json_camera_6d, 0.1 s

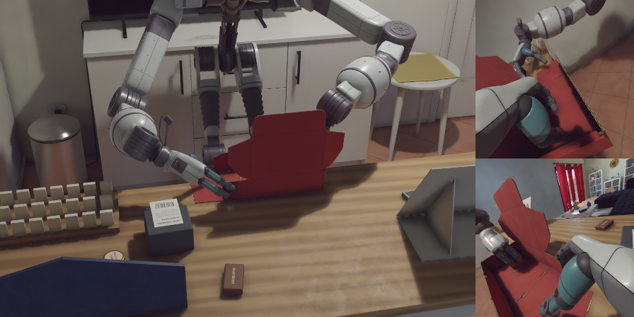R -62 63 1882, 62 33 71, 57 43 -70, 100, tips 21 -2 153, 29 118 155, 5 117 155. L 170 47 1962, 1 89 47, 97 -13 22, 41, tips 21 -28 153, 30 -88 154, 5 -89 155. Base. Camera 1902, 0 -84 -54
{"right": {"position": [-0.062, 0.063, 1.882], "rotation": [0.537, -0.840, -0.079, 0.571, 0.431, -0.699], "gripper": 0.100, "thumb": [0.021, -0.002, 0.153], "index": [0.029, 0.118, 0.155], "middle": [0.005, 0.117, 0.155]}, "left": {"position": [0.170, 0.047, 1.962], "rotation": [-0.254, -0.448, 0.857, 0.967, -0.125, 0.222], "gripper": 0.041, "thumb": [0.021, -0.028, 0.153], "index": [0.030, -0.088, 0.154], "middle": [0.005, -0.089, 0.155]}, "base": [0.000, 0.000, 0.000]}

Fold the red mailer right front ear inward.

{"right": {"position": [-0.062, 0.064, 1.882], "rotation": [0.536, -0.841, -0.078, 0.575, 0.430, -0.696], "gripper": 0.099, "thumb": [0.021, -0.002, 0.153], "index": [0.030, 0.118, 0.155], "middle": [0.006, 0.117, 0.155]}, "left": {"position": [0.171, 0.058, 1.968], "rotation": [-0.253, -0.450, 0.856, 0.967, -0.113, 0.226], "gripper": 0.033, "thumb": [0.022, -0.034, 0.152], "index": [0.030, -0.084, 0.154], "middle": [0.005, -0.086, 0.154]}, "base": [0.000, 0.000, 0.000]}
